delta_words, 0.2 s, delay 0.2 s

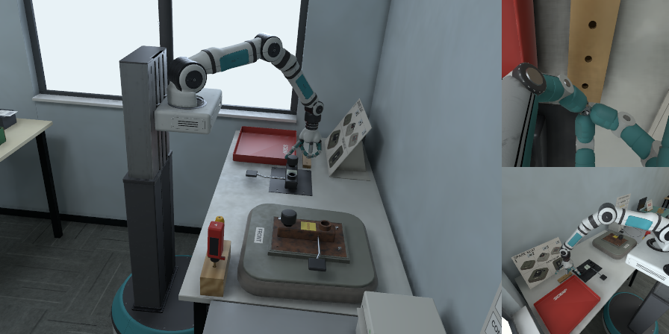R 323 897 1901, 0 100 -2, 59 -1 -81, 8, tips 0 -12 132, 106 -34 134, 7 10 133, -7 10 132, -106 -35 135. Base. Camera 948, 2 45 89, 100 -5 0

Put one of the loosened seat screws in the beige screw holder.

R near 3 close 1t500500500i500500500m499499500r500500499l500500500 B500500500
